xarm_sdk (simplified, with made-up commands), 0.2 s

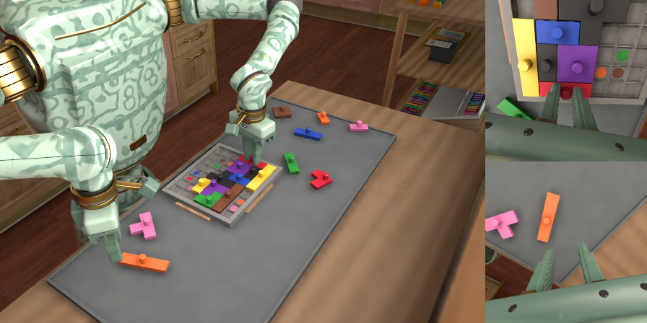R 445 -315 916, 0 0 -100, 78 -62 0, 34. L 452 107 842, -1 0 -100, -98 18 1, 18. Base. Camera 929 -578 1491, -47 63 -62, 82 57 -3
right.set_servo_cartesian([445.0, -315.0, 916.0, -179.8, 0.0, 51.6])
right.set_gripper_position(266)
left.set_servo_cartesian([452.4, 107.1, 842.1, 179.6, -0.1, -100.3])
left.set_gripper_position(142)
base.move(0.0, 0.0, 0.0)

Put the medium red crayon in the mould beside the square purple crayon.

right.set_servo_cartesian([445.0, -307.5, 909.4, -179.8, 0.1, 51.6])
left.set_servo_cartesian([453.9, 107.5, 863.6, 179.5, 0.0, -100.3])
left.set_gripper_position(143)
base.move(0.0, -0.1, 0.0)
